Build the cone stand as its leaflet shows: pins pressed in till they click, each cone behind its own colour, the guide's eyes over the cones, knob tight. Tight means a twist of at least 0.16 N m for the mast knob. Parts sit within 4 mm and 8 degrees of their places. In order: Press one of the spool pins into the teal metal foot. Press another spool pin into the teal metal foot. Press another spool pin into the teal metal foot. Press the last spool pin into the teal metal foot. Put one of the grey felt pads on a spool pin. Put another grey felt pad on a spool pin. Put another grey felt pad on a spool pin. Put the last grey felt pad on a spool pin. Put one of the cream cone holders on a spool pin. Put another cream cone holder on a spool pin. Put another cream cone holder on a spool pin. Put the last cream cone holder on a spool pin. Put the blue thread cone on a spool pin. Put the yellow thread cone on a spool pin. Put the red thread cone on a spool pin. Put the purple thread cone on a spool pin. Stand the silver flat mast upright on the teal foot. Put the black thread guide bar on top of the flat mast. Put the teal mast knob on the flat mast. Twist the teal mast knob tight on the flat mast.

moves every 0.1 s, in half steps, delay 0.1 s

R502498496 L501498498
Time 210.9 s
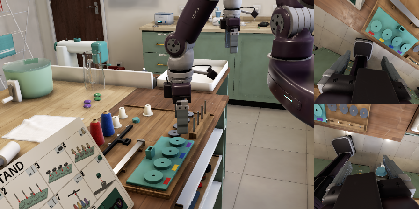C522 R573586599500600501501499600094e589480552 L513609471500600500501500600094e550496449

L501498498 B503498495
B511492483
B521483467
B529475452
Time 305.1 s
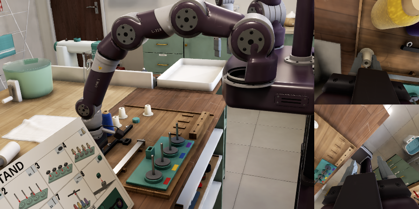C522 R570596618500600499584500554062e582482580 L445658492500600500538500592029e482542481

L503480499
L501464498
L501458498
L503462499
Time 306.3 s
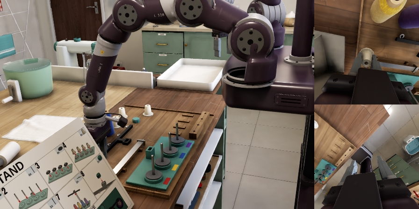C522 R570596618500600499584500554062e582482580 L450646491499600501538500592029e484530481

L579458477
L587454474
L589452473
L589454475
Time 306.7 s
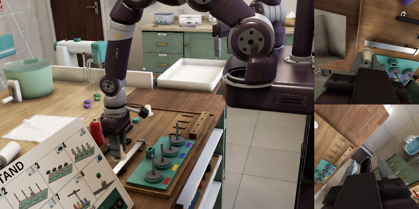C522 R570596618500600499584500554062e582482580 L467637487499600501538500592030e490515479

L578462478
L565472481
L543490487
L523504492
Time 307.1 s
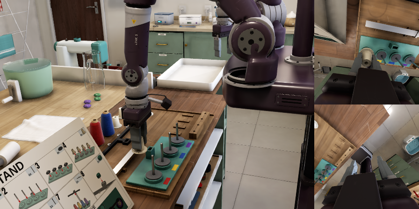C522 R570596618500600499584500554062e582482580 L482630483499600501538500592029e498504477

L509508496
L504506497
hold
L501500498
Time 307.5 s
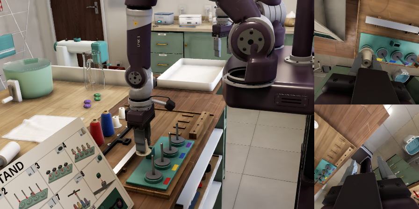C522 R570596618500600499584500554062e582482580 L484631482500600500538500592029e498505477

hold
hold
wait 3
L514498496
L525500491501498503500
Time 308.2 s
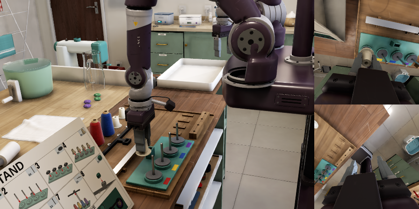C522 R570596618500600499584500554062e582482580 L484631482500600500538500592029e498505477

L530500491
L527500492
L520500493
L510500494
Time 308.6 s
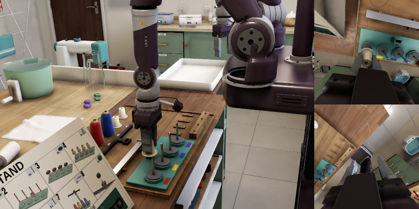C522 R570596618500600499584500554062e582482580 L490632481499600500537500593029e501505477

L504502497
L503506499
L503508499
L501512498
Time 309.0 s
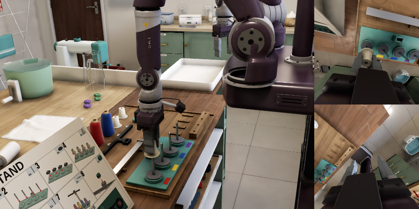C522 R570596618500600499584500554062e582482580 L491633480499600501537500593029e502506476

L501520498
L501530498
L501540498
L501550498
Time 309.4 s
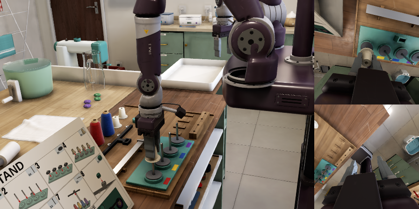C522 R570596618500600499584500554062e582482580 L491637480499600501537500593029e502511476

L501548498
L501538498
L501528498
L501520498
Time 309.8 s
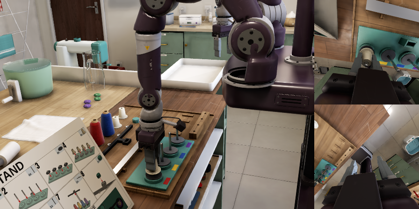C522 R570596618500600499584500554062e582482580 L491648480499600501537500593029e502521476

hold
L501500498
hold
hold
R483508498502496501484 L500500500500500500517
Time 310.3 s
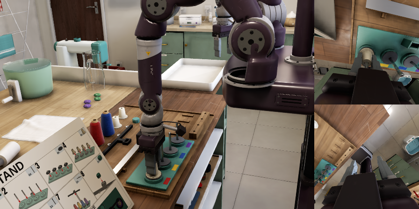C522 R570596618500600499584500554062e582482580 L491651480499600501537500593029e502524476

R463518496502492501500 L500498500
R441528495500488500500 L501482498
R425536496500484500500 L501462498
R414542494500482500500 L501446498
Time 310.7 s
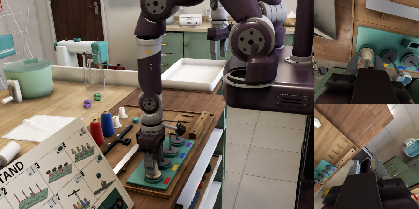C522 R562600617501600500581500559046e577485583 L491649480499600501537500593046e502522476

R408546493499480502500 L503438490
R404548493501480503500e462524511 L502432467500498500500e505434471
R404546493501480503500e433546514 L503432440501496498500
R405546491501480503500 L505434423501492498500
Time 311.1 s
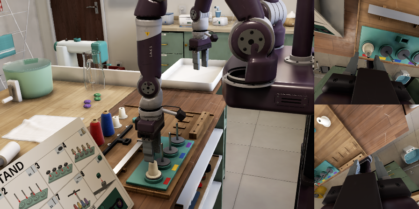C522 R542610617501600500571500570046e563494587 L491636477498600501537500593046e504509473

R404546493501480503500 L505438416498492499500
R404546493501480503500 L506440414498492499500
R403546495501480503500 L506440414498492499500
R404546496501480503500 L506440414498492499500
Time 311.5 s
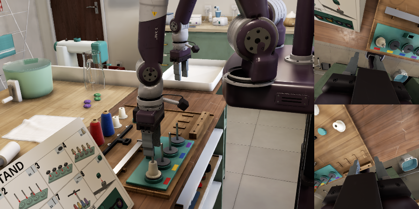C522 R521621615501600500560500580046e548506589 L491621460498600501532499595046e511496459

R405548494501480503500 L504438413499492497500
R405548494501480503500 L504438413497492496500
R407548495501480503500 L505440416496492498500
R418550496501482503500 L504446425498492499500
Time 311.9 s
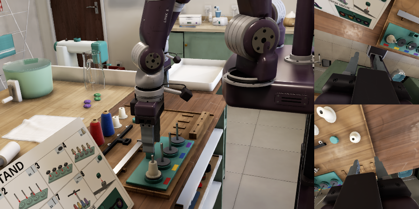C522 R499631614501600500547500588046e535521588 L491608442499600501526499597046e520486449

R436548497501486503500 L504456438498494499500
R462540498501492503500 L504466454496496498500
R488530501 L503478470
R500520500 L502486483498498499500
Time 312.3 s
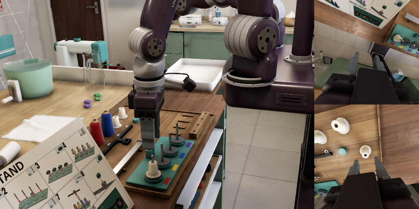C522 R485641613501600500538500593046e527537587 L492598428499600501522500598046e527482445

R502512501 L503492490
hold
hold
hold
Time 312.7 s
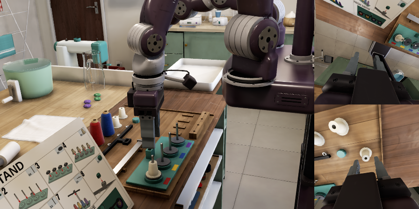C522 R485645613501600500538500593046e527540587 L492596426499600500521500598046e528481444

hold
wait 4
R504498502
hold
L504498500
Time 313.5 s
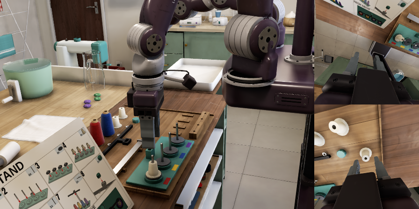C522 R485645613500600500538500593046e527540587 L492596426499600500521500598046e528481444

hold
R501500498
R499512497
R499526497
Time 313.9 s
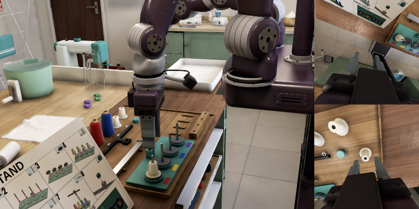C522 R485645613500600500538500593046e527540587 L492596426499600500521500598046e528481444

R499536497499498502500
R501540498
R503534499
R503522499
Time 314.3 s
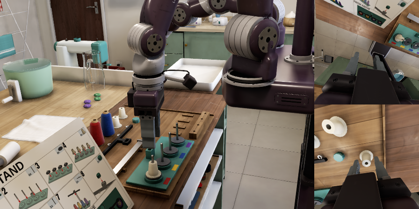C522 R484652613500600499537500593046e527547587 L492596426499600500521500598046e528481444

R503510499
hold
hold
R503500499500500500460
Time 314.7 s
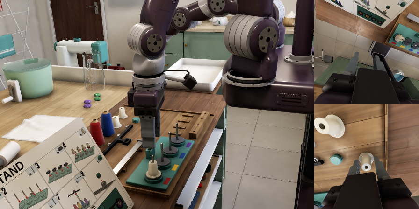C522 R484655613500600500537500593046e527550587 L492596426499600500521500598046e528481444

R502500501500500500460
R502498501500500500470
hold
R501496498
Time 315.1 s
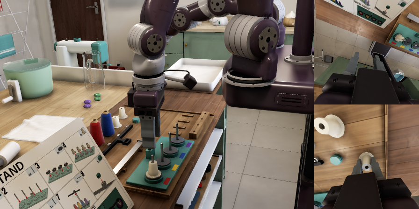C522 R484656613500600500537500593029e527551588 L492596426499600500521500598046e528481444

R501480498
R503462499
R502458501
R503464499
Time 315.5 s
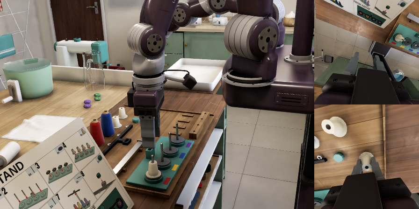C522 R484650613500600500537500593029e527546587 L492596426499600500521500598046e528481444

R503478499
hold
hold
R507492483
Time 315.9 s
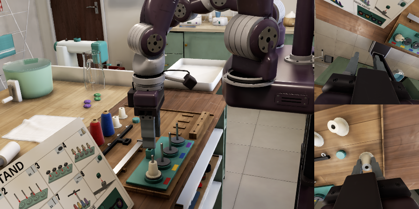C522 R484647613500600499537500593029e527542587 L492596426499600500521500598046e528481444

R511486463
R518480442
R522474426
R525470411
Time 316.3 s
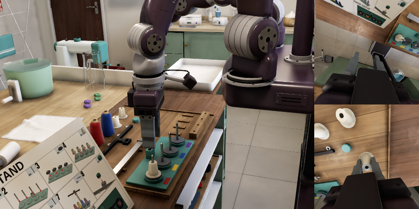C522 R487644603500600500537500593029e527536584 L492596426499600500521500598046e528481444

R528470406
R530470403
R529470404 L502498501
R529468404
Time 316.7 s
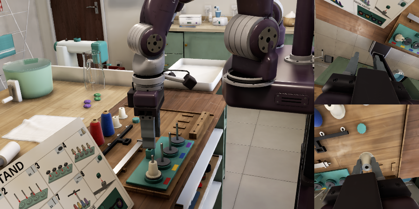C522 R493638583500600500537500593029e527523572 L492596426499600500521500598046e528481444

R530468403
R530470403
R530470403
R529470404
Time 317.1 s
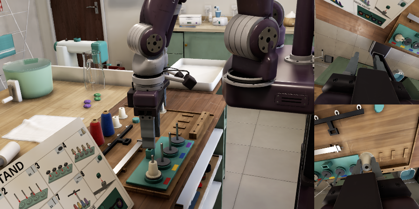C522 R500631561500600500537500593029e530513559 L492596426499600500521500598046e528481444

R528472406
R526480414
R520488429
R515502456498500499500
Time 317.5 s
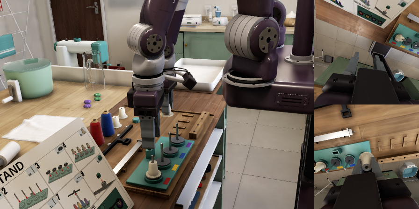C522 R505626542500600500537500593029e533506545 L492596426499600500521500598046e528481444

R508514481
R502516496
R502510501
hold
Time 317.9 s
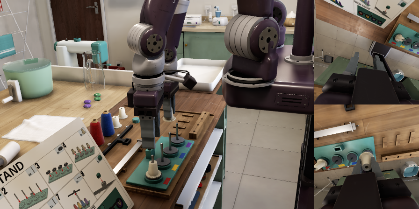C522 R506629538500600499537500593029e533508541 L492596426499600500521500598046e528481444

hold
R502498501
hold
hold
hold
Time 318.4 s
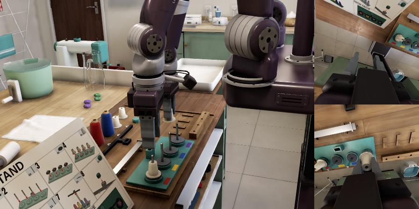C522 R506629538500600499537500593029e533508541 L492596426499600500521500598046e528481444

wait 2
R515500497
R527500492
R530500491
R527502492
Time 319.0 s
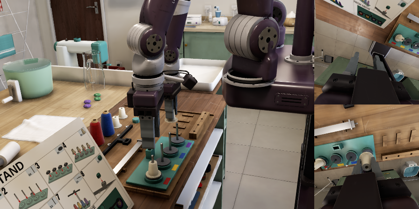C522 R509630537500600499537500593029e533508540 L492596426499600500521500598046e528481444

R519502494
R515500497
R507502499
R502506501
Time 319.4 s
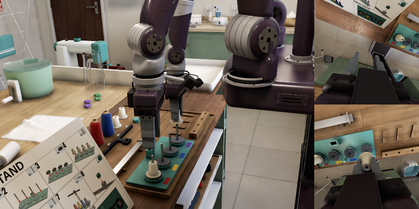C522 R513630535500600499537500593029e535507539 L492596426499600500521500598046e528481444

R502508501
R502512501
R504520502
R504528502
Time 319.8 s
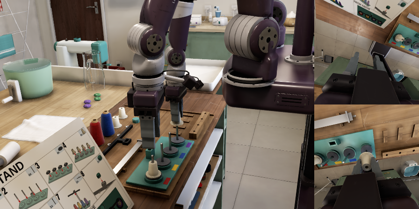C522 R513632535500600499537500593029e534509539 L492596426499600500521500598046e528481444

R504542502
R502550501
R502548501
R504540500
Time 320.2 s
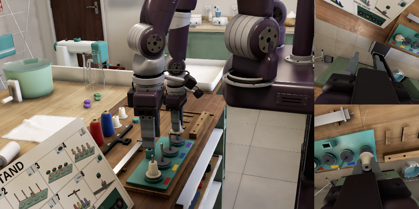C522 R513641535501600499537500593028e530517538 L492596426499600500521500598046e528481444

R504530500
R504520502
hold
hold
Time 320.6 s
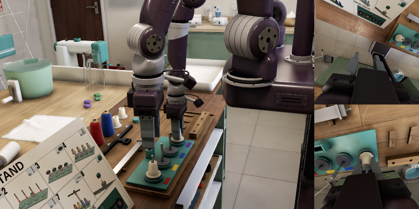C522 R513649535500600499537500593028e528524538 L492596426499600500521500598046e528481444

R502500501500500500517
hold
hold
hold
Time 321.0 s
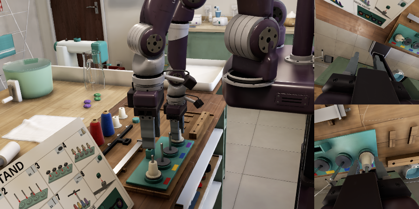C522 R513649535500600499537500593046e528524538 L492596426499600500521500598046e528481444

R504496502
R504480502
R502460501
R502444501
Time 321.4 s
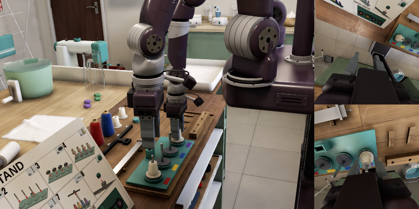C522 R513646535500600499537500593046e528523538 L492596426499600500521500598046e528481444

R494438506
R466454529501498503500
R438478555501496507500
R422494569501496507500
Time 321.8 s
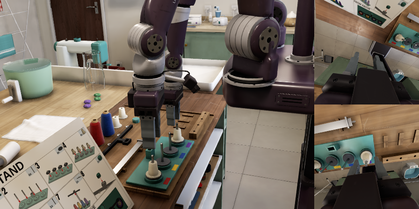C522 R508635539498600499536501593046e531513541 L492596425499600500521500598046e528481444

R418502572502496508500
R418504572503496511500
R419504570503496511500
R419504570503496511500
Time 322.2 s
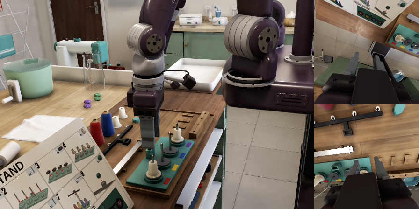C522 R489636554492600500533503594046e527517551 L492596426499600500521500598046e528481444

R418506572505496512500
R418506572505496512500
R418504572506496510500
R418506572508496511500
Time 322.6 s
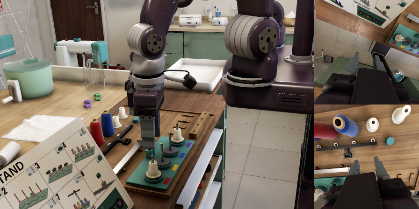C522 R471637569485599502530503595046e522525560 L492596426499600500521500598046e528481444

R421508571508496511500
R430512562506496510500
R443518551504496509500
R468524530503498506500
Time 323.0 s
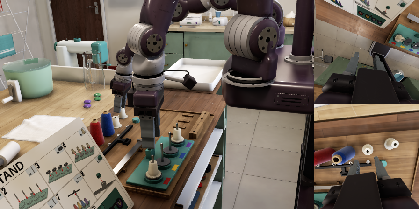C522 R454639583479598505527501596046e518538566 L492596426499600500521500598046e528481444

R490524510
R499516502
R502510501
hold
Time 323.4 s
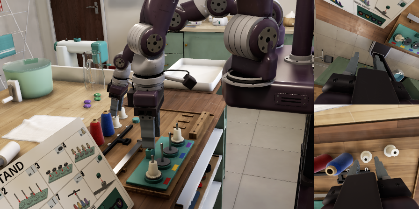C522 R451644586477597506527500596046e517547568 L492596426499600500521500598046e528481444

hold
hold
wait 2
R502512496
R500528496
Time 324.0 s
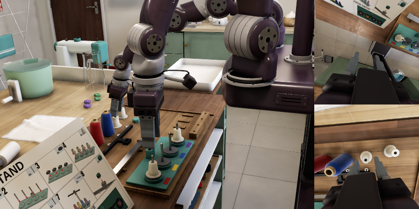C522 R451644586477597506527500596046e517547568 L492596426499600500521500598046e528481444

R500538496
R501540498
R503532499501500503500
R504522500
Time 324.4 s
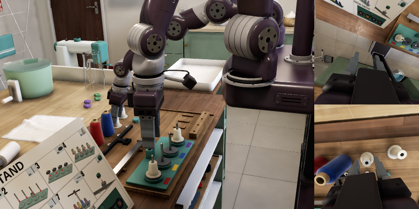C522 R450652585477597506527500596046e517556567 L492596426499600500521500598046e528481444

R502510501
hold
hold
hold
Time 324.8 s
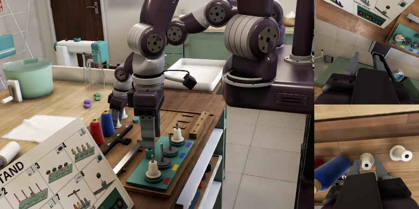C522 R450656585476597507527500596046e518559567 L492596426499600500521500598046e528481444

R504498500500500500460
R504498500500500500460
R502498501500500500460
R502498501500500500490
R502488501500500500490
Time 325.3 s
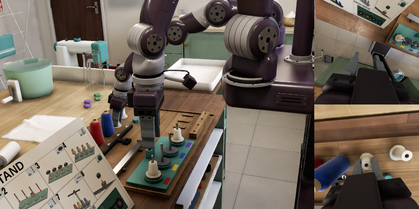C522 R450656585477597507527500596029e518559567 L492596426499600500521500598046e528481444

R502470501500500500490
R502458501
R503460499
R503470499
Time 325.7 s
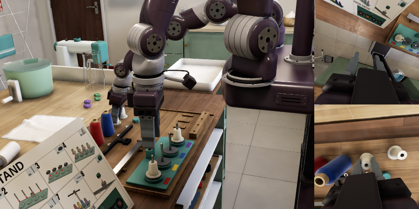C522 R450650585476597507527500596029e517553567 L492596426499600500521500598046e528481444

hold
hold
hold
hold
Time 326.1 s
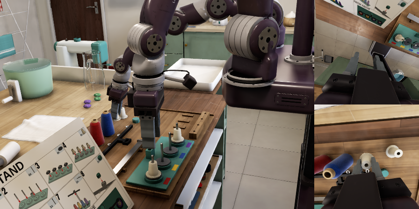C522 R450647585477597507527500596029e517550567 L492596426499600500521500598046e528481444

R504478500
R507460495
R520456472500494500500
R538462446500486500500
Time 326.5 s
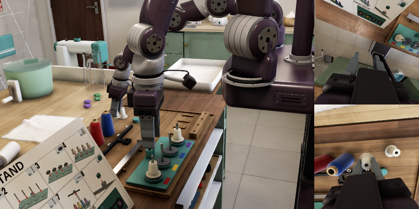C522 R450643584476597507527500596029e517545567 L492596426499600500521500598046e528481444

R550466429501482498500
R558474418501480498500
R560478414501478498500
R559480416499478497500
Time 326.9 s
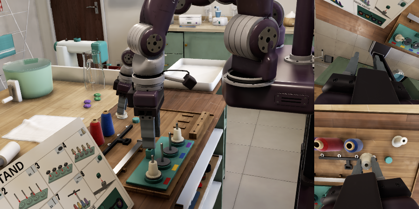C522 R460636570475597505515498599029e520529559 L492596426499600500521500598046e528481444

R560480414499478497500
R560480414498478499500
R560480414498478499500
R560480414498480499500
